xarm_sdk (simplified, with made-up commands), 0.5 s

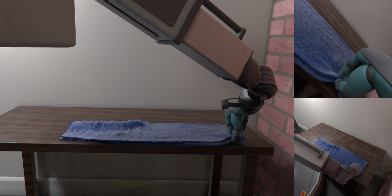R 654 -84 23, 13 -2 -99, 59 80 6, 0, tips 18 41 121, 21 58 121, 4 53 121, -12 58 119, -28 75 108. Camera -34 -447 310, 64 74 -23, 76 -65 3
arm.set_servo_cartesian([653.6, -83.9, 22.8, 176.3, 6.4, 143.2])
arm.set_gripper_position(0)
arm.move_thumb(18.5, 41.1, 121.0)
arm.move_index(21.2, 58.2, 121.4)
arm.move_middle(3.9, 53.1, 120.7)
arm.move_ring(-12.4, 58.0, 119.4)
arm.move_little(-28.0, 75.3, 107.6)

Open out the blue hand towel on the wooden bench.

arm.set_servo_cartesian([653.5, -84.0, 23.0, 176.4, 6.4, 143.2])
arm.set_gripper_position(312)
arm.move_thumb(13.0, 21.3, 122.2)
arm.move_index(21.1, 70.7, 123.7)
arm.move_middle(4.9, 74.1, 123.2)
arm.move_ring(-12.5, 67.4, 119.5)
arm.move_little(-27.0, 69.3, 107.6)
